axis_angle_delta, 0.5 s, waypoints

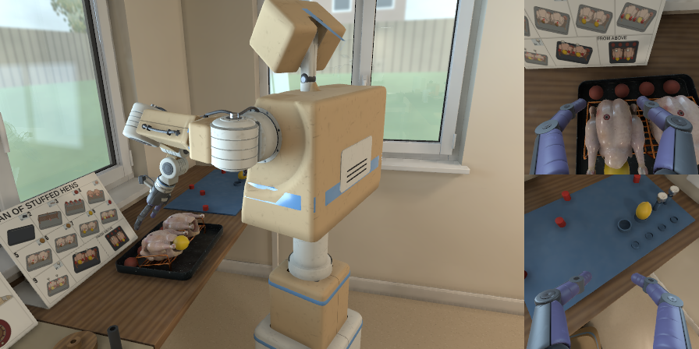R 581 -473 137, 55 -16 -82, -28 -96 0, 59, tips 0 -38 146, 0 37 146. L 537 162 152, 51 19 -84, 35 -94 0, 76, tips 0 46 146, 0 -46 147. Base. Camera -416 785 659, 57 -76 -32, -81 -59 -3

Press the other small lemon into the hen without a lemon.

right position: -0.1 0.3 0.2; rotation: -0.96 -0.23 0.15 0.2; gripper: 5.9; thumb: 0.0 0.0 0.0; index: 0.0 0.0 0.0
left position: -0.1 0.3 0.0; rotation: -0.97 -0.26 -0.01 0.2; gripper: 7.6; thumb: 0.0 0.0 0.0; index: 0.0 0.0 0.0
base: 1.0 -2.5 0.9
